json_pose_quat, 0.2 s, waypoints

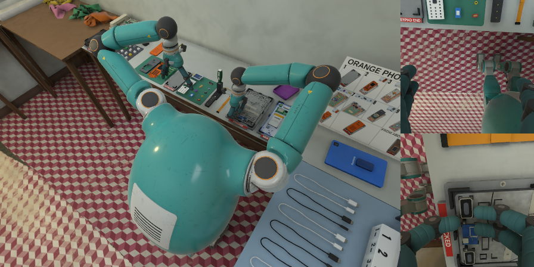R 393 42 14, 1 0 -100, 100 1 1, 15, tips 0 -17 129, 12 15 131, -12 15 131. L 277 279 200, 0 0 -100, 0 -100 0, 126, tips 0 75 145, 12 -74 147, -12 -74 147. Base. Camera -213 -258 827, 42 38 -82, 59 -80 -6
{"right": {"position": [0.393, 0.042, 0.014], "rotation": [0.003, 0.704, 0.710, 0.001], "gripper": 0.015, "thumb": [0.000, -0.017, 0.129], "index": [0.012, 0.015, 0.131], "middle": [-0.012, 0.015, 0.131]}, "left": {"position": [0.277, 0.279, 0.200], "rotation": [0.000, 1.000, 0.001, 0.000], "gripper": 0.126, "thumb": [0.000, 0.075, 0.145], "index": [0.012, -0.074, 0.147], "middle": [-0.012, -0.074, 0.147]}, "base": [0.000, 0.000, 0.000]}

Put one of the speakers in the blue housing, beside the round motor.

{"right": {"rotation": [0.003, 0.704, 0.710, 0.002], "middle": [-0.012, 0.016, 0.131]}}
